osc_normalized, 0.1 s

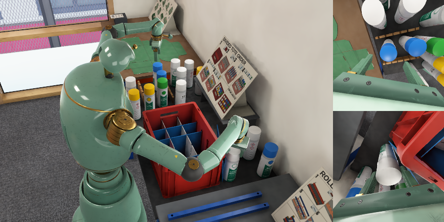R 589 -304 190, 15 16 -98, -73 68 0, 63. L 481 544 264, 1 -1 -100, -47 -88 0, 86. Base. Camera -37 -1133 1264, 25 73 -64, 95 -32 1

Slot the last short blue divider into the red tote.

[0.029, -0.007, 0.004, 0.000, 0.000, 0.000, 0.03, 0.000, 0.000, 0.000, 0.000, 0.000, 0.000, -0.56, 0.000, 0.000, 0.000]
